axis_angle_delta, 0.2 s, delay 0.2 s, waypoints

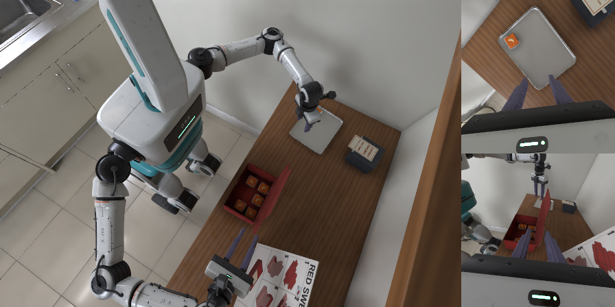R 501 -190 978, 2 91 -42, 100 0 3, 36. L 495 370 874, 15 18 -97, 77 -63 0, 57. Base. Camera 446 -281 1785, -16 36 -92, 87 50 4

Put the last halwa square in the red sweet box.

right position: -0.1 0.0 -0.1; rotation: -0.94 -0.18 -0.30 0.8
left position: 2.6 11.1 -1.2; rotation: 0.03 -0.01 1.00 16.5
base: 0.1 0.0 0.0
